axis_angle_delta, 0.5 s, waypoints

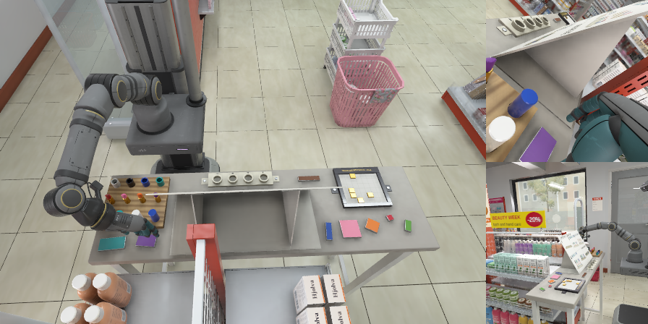R 575 61 917, 0 0 -100, 13 99 0, 47, tips 13 -1 104, 13 81 106, 5 37 62. Base. Camera 873 317 1631, -59 3 -81, 4 100 1

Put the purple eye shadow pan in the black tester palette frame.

position: 0.1 0.2 -4.7; rotation: -0.03 -0.29 0.96 0.9; gripper: 4.8; thumb: 0.0 0.0 0.0; index: 0.0 0.0 0.0; middle: 0.0 0.0 0.0
